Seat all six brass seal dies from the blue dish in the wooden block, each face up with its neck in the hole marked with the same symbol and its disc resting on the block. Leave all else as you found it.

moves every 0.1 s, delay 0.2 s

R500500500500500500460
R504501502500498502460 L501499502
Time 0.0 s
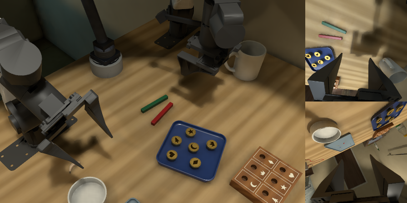C547 R473620324572554456564474573075 L521621393499600500562500579075

R510503504500495504460 L503498505
R517506507499492507500 L506496511
R525508510499489510500 L510493517
R530510512498487512500 L513491523
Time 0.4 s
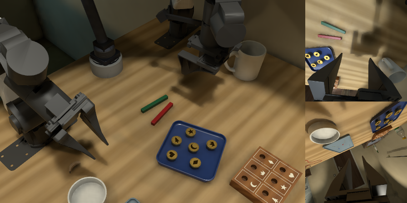C547 R475620326572556459561476575033 L522621394499600500562500579075

R533510513498485513500 L515489527
R533513514499485514500 L516488529
R533513514499485513500 L516489529
R533514513499485513500 L515490526
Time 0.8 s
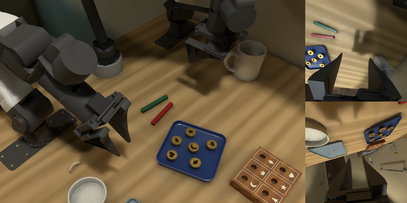C547 R486624330568567471550487586033 L527617403500600500562500579075

R533514513498484513500 L512491522
R533516513498484513500 L510492517
R532518514498484513500 L507495512
R529520512499486512500 L504497508
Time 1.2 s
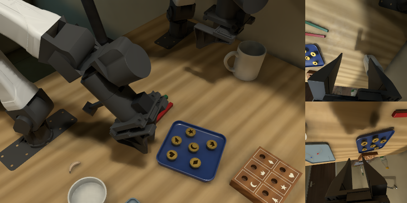C547 R498630336560578482533496594033 L532614412500600500562500579075

R523522509499489510500
R514520505499493507500
R507517503
R503511501
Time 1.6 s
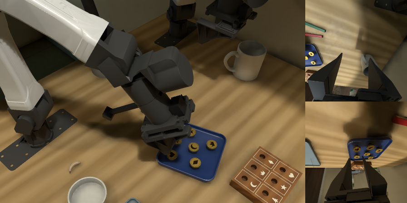C547 R508637340551586490517501598033 L534613414500600500562500579075

hold
hold
R500501500
hold
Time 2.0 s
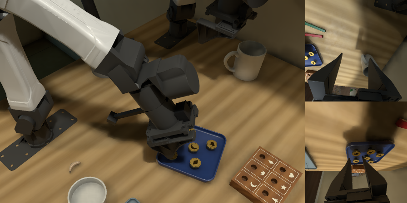C547 R509641340549587491516501599033 L534613414500600500562500579075

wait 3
R503506501500500499500
R505512501500500498500
R504513501
R502509501
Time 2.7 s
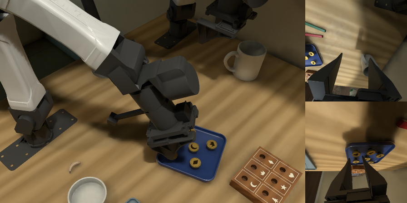C547 R510642341550586491516501599033 L534613414500600500562500579075

R501505501
hold
hold
R500501500500500500488
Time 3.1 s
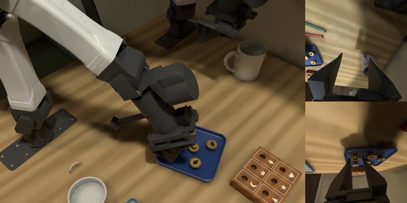C547 R511645341551586491516501599033 L534613414500600500562500579075

hold
hold
hold
hold
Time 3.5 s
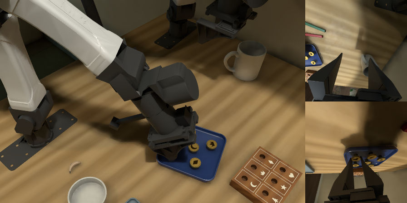C547 R511645341551586491516501599024 L534613414500600500562500579075

R501500500500500500496
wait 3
R505492499
R513484498
R527479495
R539479492
R549482490
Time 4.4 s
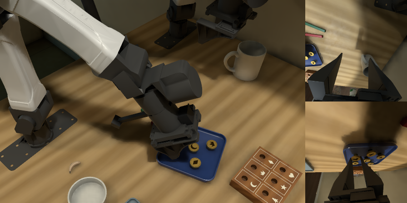C547 R513643340551586491516501599024 L534613414500600500562500579075

R553486489
R555489489
R555491490
R555493490500499500500
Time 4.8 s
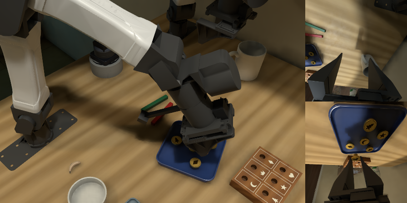C547 R530635337551586491516501599024 L534613414500600500562500579075

R556495490
R557497490
R555498491
R546502493
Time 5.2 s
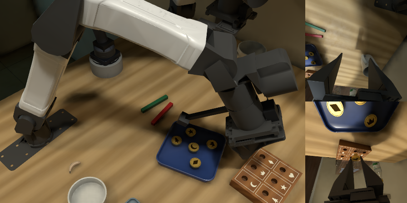C547 R551632333551586491515501599024 L534613414500600500562500579075

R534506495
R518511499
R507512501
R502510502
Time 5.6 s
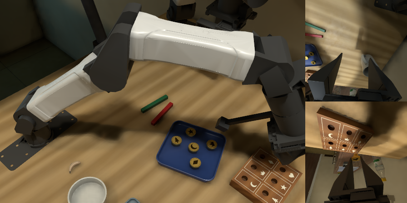C547 R569632330551586491515501599024 L534613414500600500562500579075

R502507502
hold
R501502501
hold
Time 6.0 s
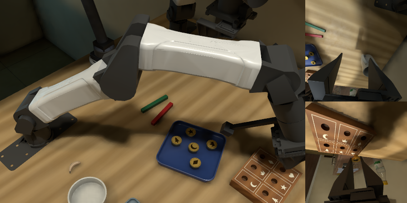C547 R570636331551586492515501599024 L534613414500600500562500579075

hold
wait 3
R500503499
R500506498
R500507498
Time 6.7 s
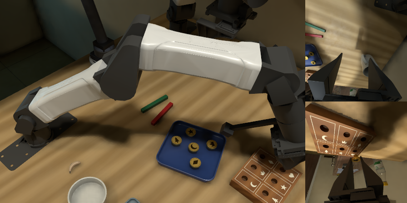C547 R570637331550586492515501599024 L534613414500600500562500579075

R500505498
R500503499
hold
hold
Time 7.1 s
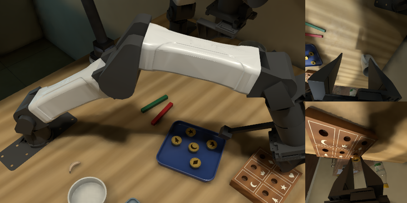C547 R570639330550586492515501599024 L534613414500600500562500579075

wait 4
R502498501
R503498502
R503499502
R502502502
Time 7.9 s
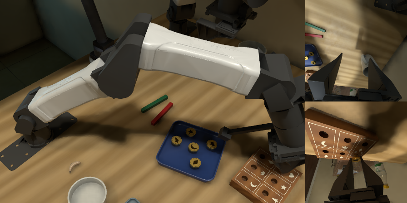C547 R570640330550586491515501599024 L534613414500600500562500579075

R501504501
R501505501
hold
hold
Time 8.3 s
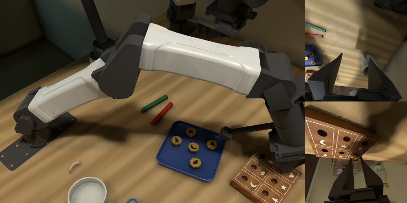C547 R571640331551586492515501599024 L534613414500600500562500579075

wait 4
R502501500
R501502500
R501502500
hold
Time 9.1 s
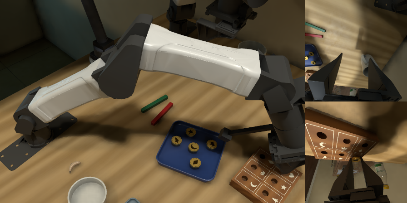C547 R570641331550586492515501599024 L534613414500600500562500579075

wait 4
R501501500500500499510
R501501500500500499509
R501501501500500500500
hold
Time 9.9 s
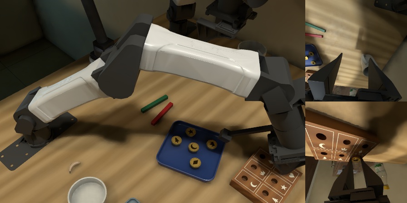C547 R571641331551586491515501599028 L534613414500600500562500579075

hold
hold
R497493502
R492486505500499501500
R479483512500497501500
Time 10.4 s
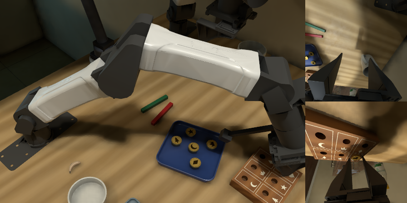C547 R571642331551586492515501599033 L534613414500600500562500579075

R465486520500496502500
R452493527500495503500
R444498530500494503500
R441502531500493503500
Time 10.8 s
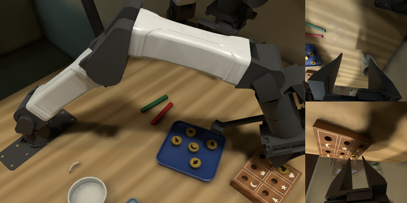C547 R564636335550586493512501599033 L534613414500600500562500579075

R440504531500493503500
R441505532501494503500
R444505532501494503500
R453506526500495503500
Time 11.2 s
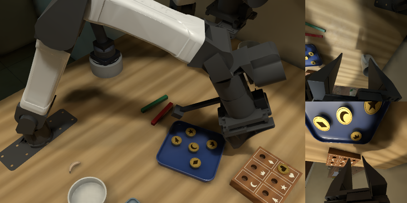C547 R543636346547588497504502600033 L534613414500600500562500579075

R464508519500496502500
R479510511
R491511505
R498508501
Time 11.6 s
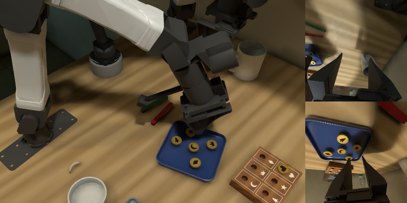C547 R525639356544590501497501600033 L534613414500600500562500579075

R500503500500500500500
R500501500
hold
R500501500
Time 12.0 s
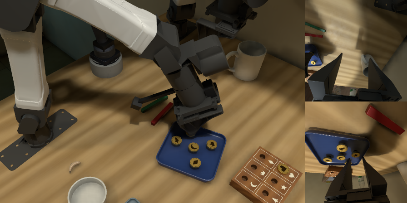C547 R522642357544590501496501600033 L534613414500600500562500579075

R501504500
R501507501
R501509501
R501509500
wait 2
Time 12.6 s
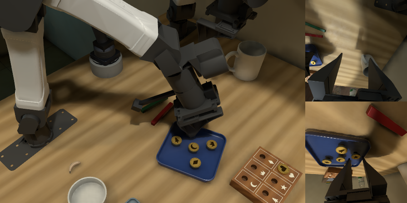C547 R523644358544590501496501600033 L534613414500600500562500579075

hold
R500501500500500500488
hold
hold
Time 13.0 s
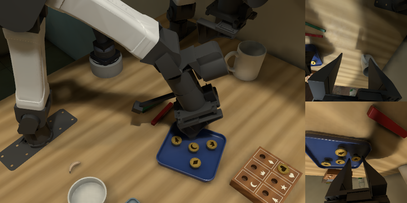C547 R523645358544590501496501600033 L534613414500600500562500579075

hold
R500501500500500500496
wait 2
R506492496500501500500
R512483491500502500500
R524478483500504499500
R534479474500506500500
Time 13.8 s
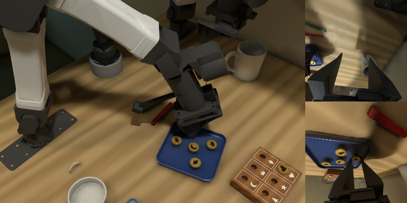C547 R523645357544590501496501600024 L534613414500600500562500579075

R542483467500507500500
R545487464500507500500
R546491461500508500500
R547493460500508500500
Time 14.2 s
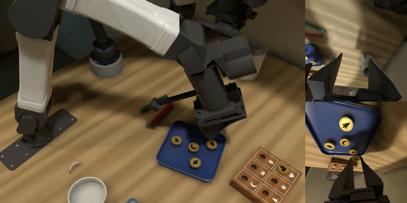C547 R535637349544590498503501600024 L534613414500600500562500579075

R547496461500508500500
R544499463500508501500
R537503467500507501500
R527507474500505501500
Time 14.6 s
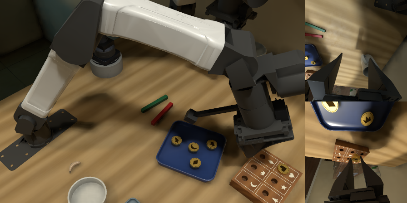C547 R553634334544589493513501599024 L534613414500600500562500579075

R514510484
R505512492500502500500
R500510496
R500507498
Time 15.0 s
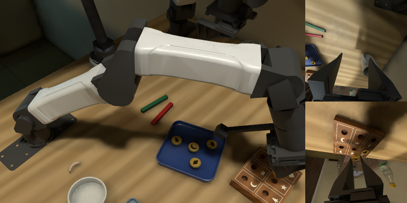C547 R564635324543590490520501598024 L534613414500600500562500579075

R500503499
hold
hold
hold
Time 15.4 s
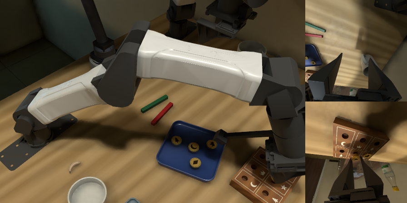C547 R564638323543590490521501598024 L534613414500600500562500579075

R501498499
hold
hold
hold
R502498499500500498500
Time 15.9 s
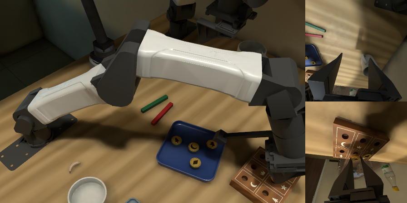C547 R564639323543590490521501598024 L534613414500600500562500579075

R502498499499500496500
R502498500498500494500
R500499499498500492500
hold
hold
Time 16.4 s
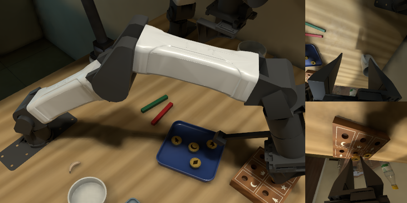C547 R564638323545588489521501598024 L534613414500600500562500579075

R500499500
hold
hold
hold
hold
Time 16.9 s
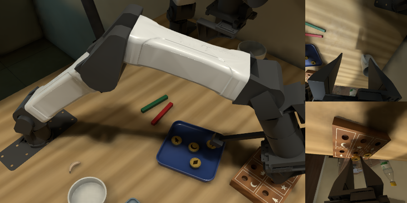C547 R564638323550586488521501598024 L534613414500600500562500579075

hold
R501499501
R501500502
R501501501
R501503501
R501505500
R501506500
R501504500
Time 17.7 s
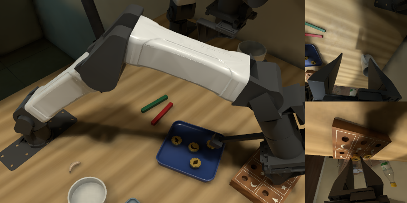C547 R564640324550586488521501598024 L534613414500600500562500579075

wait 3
R501501500
R500501500
R500501500500500499510
R500501500500500499509
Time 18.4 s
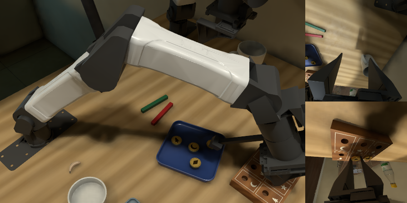C547 R564641324550586488521501598024 L534613414500600500562500579075

hold
R500500501
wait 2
R497492502
R492485504500500501500
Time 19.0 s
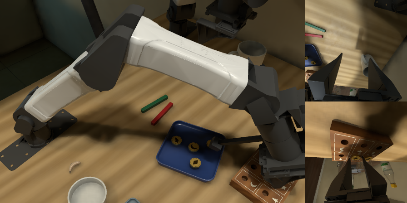C547 R565642324551585488521501598033 L534613414500600500562500579075

R480483511500498502500
R467486518500497503500
R457491523501496503500
R454495526501495503500
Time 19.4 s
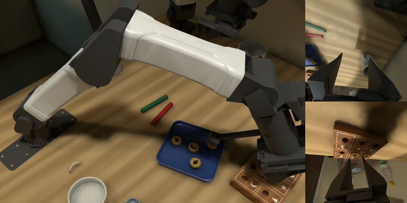C547 R561637325551585489520501598033 L534613414500600500562500579075

R452500528500495503500
R452503528500495503500
R451504526501495503500
R452504524501495503500
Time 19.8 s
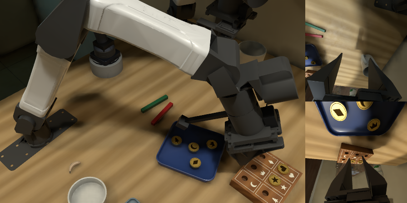C547 R545635335548588492514501599033 L534613414500600500562500579075

R451505525500495503500
R453505525500495503500
R459506522500496503500
R468508517501497502500
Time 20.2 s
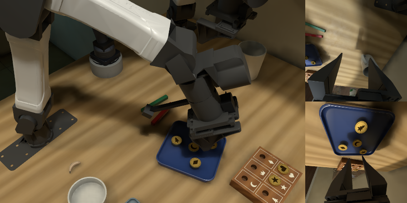C547 R529637343545589495509501600033 L534613414500600500562500579075

R481511510
R492511503
R498508500
hold
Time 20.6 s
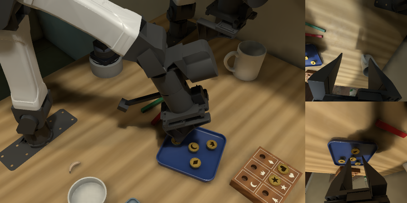C547 R514640351542591498503500600033 L534613414500600500562500579075

hold
hold
R500504500
R500507500
R500508500
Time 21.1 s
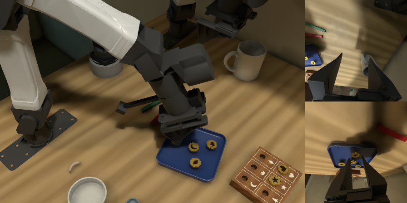C547 R513642351542591498503500600033 L534613414500600500562500579075

R500508500
hold
hold
R501501500
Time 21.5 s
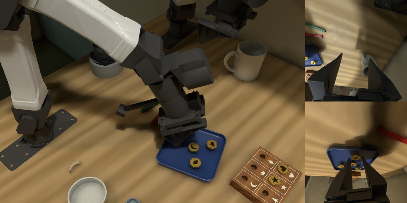C547 R513645351542591498503500600033 L534613414500600500562500579075

R501501500500500500488
hold
hold
hold
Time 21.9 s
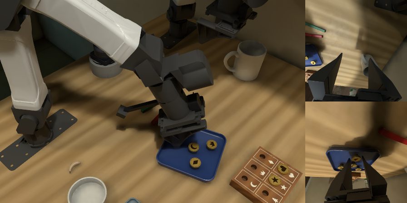C547 R513645351542591498503501600033 L534613414500600500562500579075

hold
R500500500500500500496
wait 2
R505491496500501500500
R512482491500502500500
R525477481500504500500
R536478473500505500500
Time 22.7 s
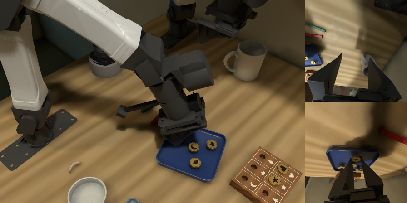C547 R514644350542591498504501600024 L534613414500600500562500579075

R544482466500506500500
R549487463500507500500
R550492461500508500500
R550495460500508500500
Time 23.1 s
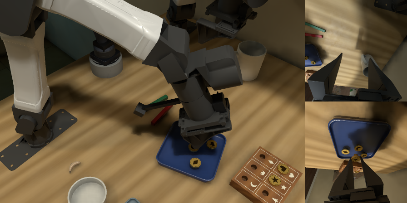C547 R526636341542591495510501600024 L534613414500600500562500579075

R549497462500508500500
R547500465500507500500
R539503470500506500500
R530507476500505501500
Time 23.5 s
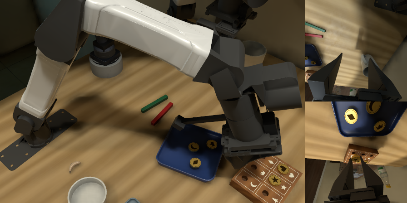C547 R545633327542590491520501598024 L534613414500600500562500579075

R517510485
R506511492
R500509495500501500500
R500507497
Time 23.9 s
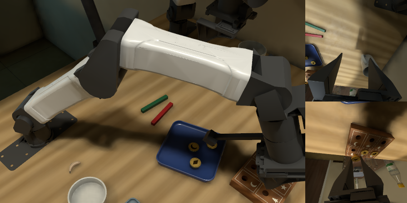C547 R558635318541591488526501597024 L534613414500600500562500579075

R500504498
hold
hold
hold
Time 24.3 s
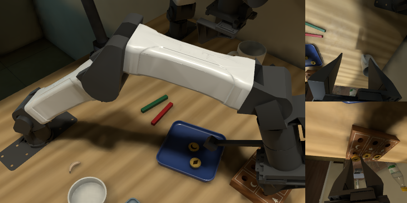C547 R557638317540591488527501596024 L534613414500600500562500579075

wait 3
R500499499
R499500499
R500502499
R501504499
R501505498
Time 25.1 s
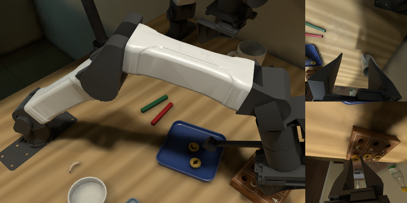C547 R557639317540591488527501596024 L534613414500600500562500579075

R501507498
hold
hold
hold
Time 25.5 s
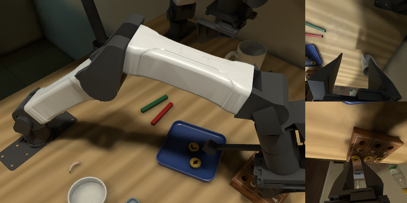C547 R557641316540591488527501596024 L534613414500600500562500579075

R500501500
R500502500
hold
R501501500500500500510
R501500500500500500509
